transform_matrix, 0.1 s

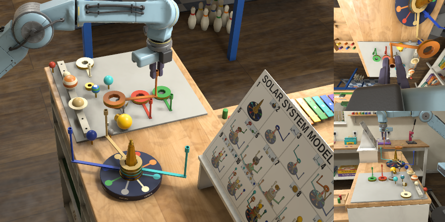R 696 -49 283, 0 0 -100, -97 -23 0, 12. Base. Camera 239 -1226 1236, 29 70 -66, 94 -35 4
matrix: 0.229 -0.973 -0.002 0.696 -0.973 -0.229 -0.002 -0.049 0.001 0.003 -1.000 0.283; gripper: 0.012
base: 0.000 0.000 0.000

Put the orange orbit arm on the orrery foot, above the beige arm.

matrix: 0.427 -0.904 -0.003 0.701 -0.904 -0.427 0.006 -0.097 -0.007 0.000 -1.000 0.294; gripper: 0.000
